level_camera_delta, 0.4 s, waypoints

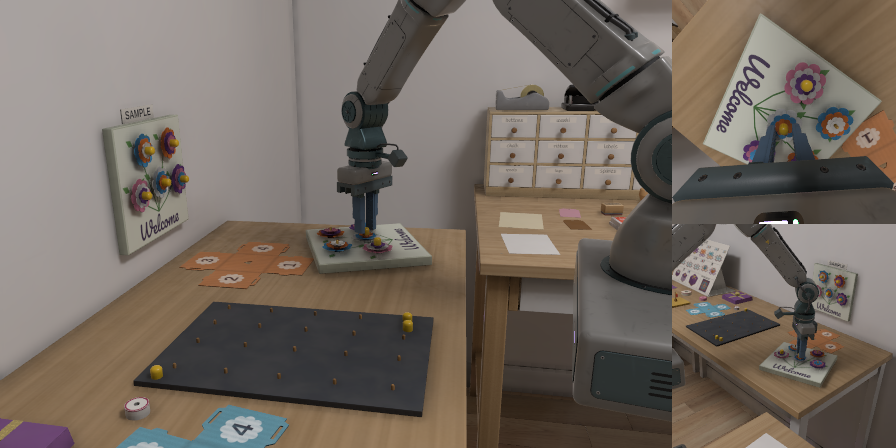R 50 320 1073, 0 100 1, -70 0 -71, 23. Base. Camera 1175, -1 28 96, 100 2 0

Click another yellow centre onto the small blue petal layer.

R500491499500500500505 B500500500
